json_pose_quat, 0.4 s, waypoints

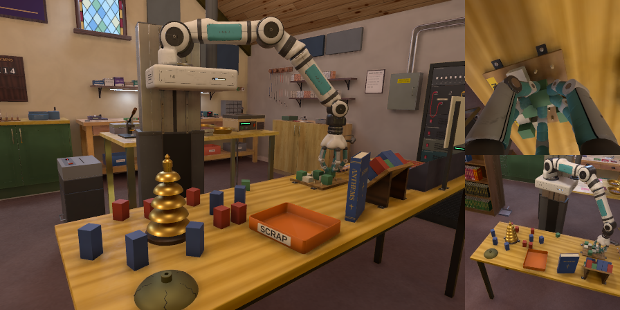R 315 595 777, -1 0 -100, 51 -86 -1, 25, tips 0 -20 146, 17 -2 144, 13 12 144, -14 19 145, -24 -8 146. Camera 1189 -279 1055, -89 41 -19, 42 91 2
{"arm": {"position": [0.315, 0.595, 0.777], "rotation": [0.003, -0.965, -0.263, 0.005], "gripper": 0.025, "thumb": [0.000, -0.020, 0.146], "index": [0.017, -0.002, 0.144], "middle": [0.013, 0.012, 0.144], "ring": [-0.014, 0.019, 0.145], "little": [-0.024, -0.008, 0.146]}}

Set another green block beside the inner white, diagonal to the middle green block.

{"arm": {"position": [0.313, 0.593, 0.758], "rotation": [-0.001, -0.967, -0.255, 0.001], "gripper": 0.010, "thumb": [-0.001, 0.006, 0.129], "index": [-0.009, -0.015, 0.130], "middle": [-0.015, 0.007, 0.130], "ring": [0.008, -0.012, 0.116], "little": [0.014, 0.004, 0.116]}}
